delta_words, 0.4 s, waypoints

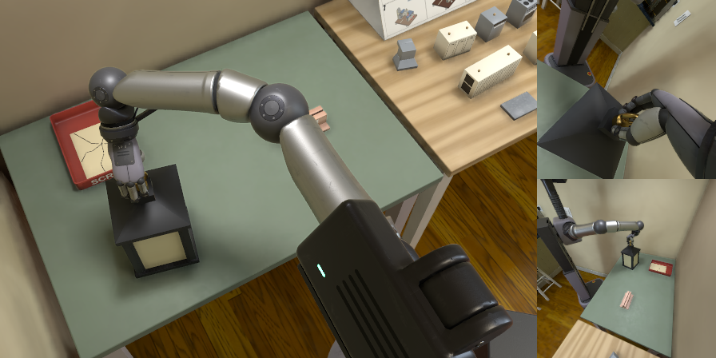R -245 948 556, -2 100 10, 14 10 -98, 19, tips 13 24 104, 18 55 105, 3 56 105, -11 50 103. Base. Camera 2002, -1 86 51, 100 1 0

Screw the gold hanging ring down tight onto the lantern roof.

R left 1 down 2 cw 60 close 15t502516495i499489497m500494498r500500500 B500500500
